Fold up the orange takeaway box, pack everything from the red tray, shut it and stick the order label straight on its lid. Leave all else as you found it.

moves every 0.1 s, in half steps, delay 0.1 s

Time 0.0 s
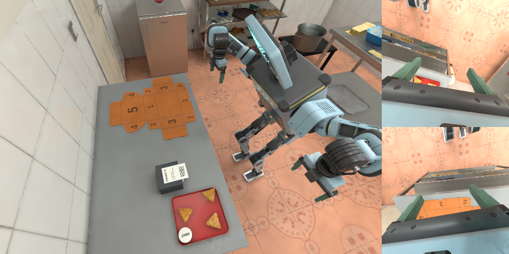C553 R535679473500600500535500406110e536647547 L601667309500600501536501407110e672633328

hold
R500494500e488512493 L500494500
R502480501e471528482 L502480501e501498489
R500464500499500502500e463528472 L502464501499500502500e502490485
R500452500e471510470 L501452498e500476488
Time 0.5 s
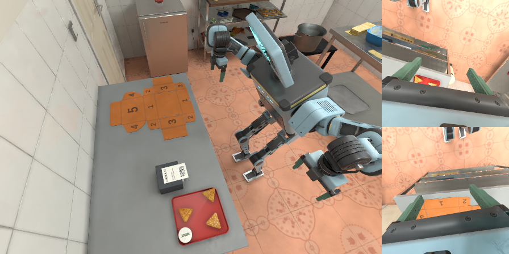C553 R535676473500600500535500406110e534650545 L601663310499600501536501407110e673632327

R500444500e487480479 L500442500e496462495
R502450501e500462491 L502450501e497460496
R502456501e505456498 L502456501e499460497
R500460500e507458499 L500460500e499462497
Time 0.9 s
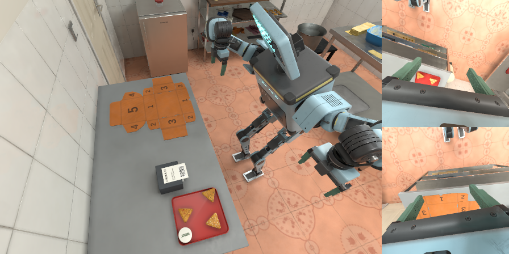C553 R535664473499600499535500406110e530647541 L601652310499600500536501407110e672625325

R498470499e506464501 L497472498e498466495
R497488498501500498500e503476502 L497488498501500498500e499478493
R497502498 L497500498
L498504499
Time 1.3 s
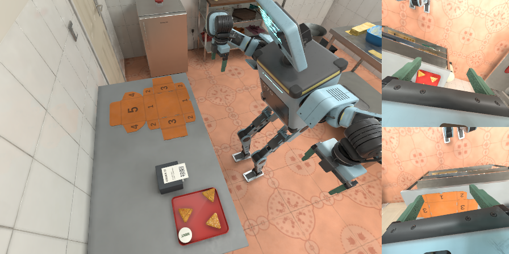C553 R535659473500600500535500406110e532640541 L601647309500600501536501407110e672618324

hold
hold
hold
hold
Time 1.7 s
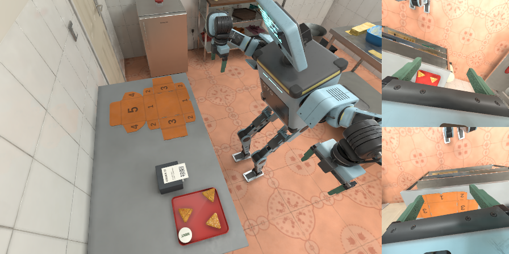C553 R535660473500600500535500406110e532640542 L601647309500600501536501407110e672618324

L500500500501500503500
L501502498503498504500
L502504497503498506500
L502506497502498508500e513510498
L500510496504498509500
